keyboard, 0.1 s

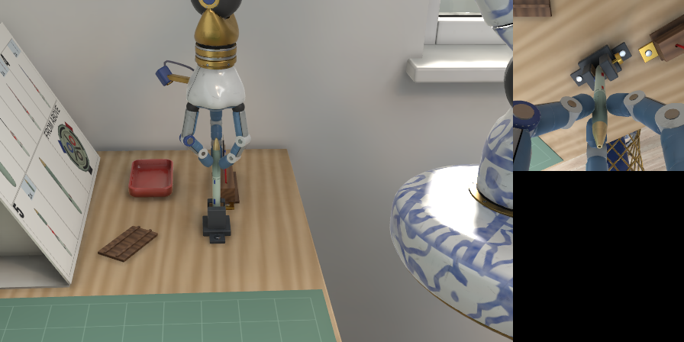R -52 491 1068, -1 100 -1, 84 1 54, 13, tips 0 -12 144, 12 9 146, -15 6 145. Camera 616, 1 43 90, 100 -2 0

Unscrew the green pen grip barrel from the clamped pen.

> e5
